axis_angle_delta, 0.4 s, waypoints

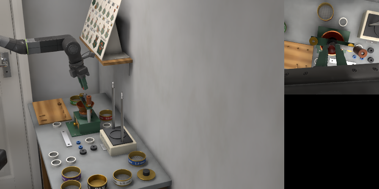R 334 -505 236, 20 -17 -97, -66 -75 0, 17. Base. Camera -1303 -1129 989, 89 18 -42, 21 -98 2

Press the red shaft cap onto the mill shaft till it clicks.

position: 0.0 0.0 -0.3; rotation: 0.46 0.87 0.17 0.4; gripper: 0.0
base: 0.0 0.0 0.0
